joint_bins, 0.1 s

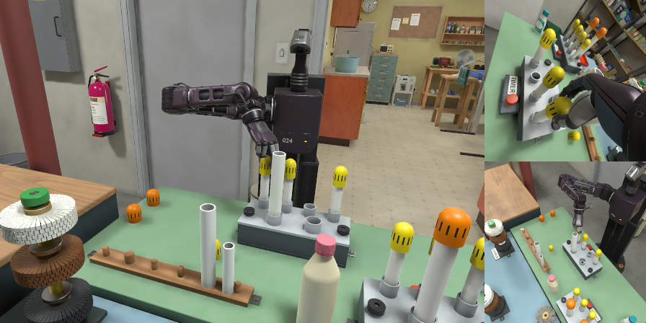R joints 107 60 -87 129 88 -67 37, 417 -109 1109, -1 2 -100, 79 61 0, 32, tips 12 16 104, 21 60 105, 6 60 105, -8 36 47, -19 35 43. Torso joints 673. Base. Camera 1281 -122 1451, -93 -6 -37, -8 100 3

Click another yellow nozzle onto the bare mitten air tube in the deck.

133 127 132 124 136 123 125 162 129 119 127 128 137 128 128 138 128 128 128 130 128 128 128 128 128 128 128
